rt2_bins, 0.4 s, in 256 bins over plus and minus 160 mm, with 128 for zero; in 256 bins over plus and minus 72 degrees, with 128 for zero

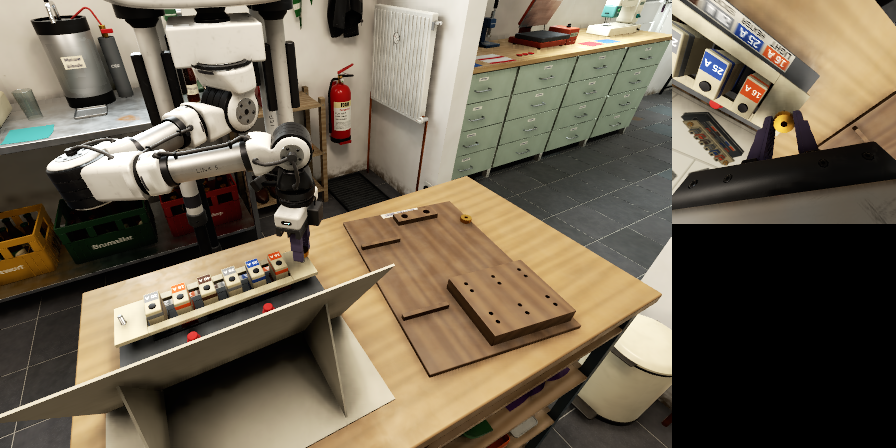R 593 69 105, 0 0 -100, -83 56 0, 26. Base. Camera 1137 -43 579, -76 26 -60, 33 94 -1

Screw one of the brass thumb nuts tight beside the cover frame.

0 128 128 120 128 128 128 254 128 128 128
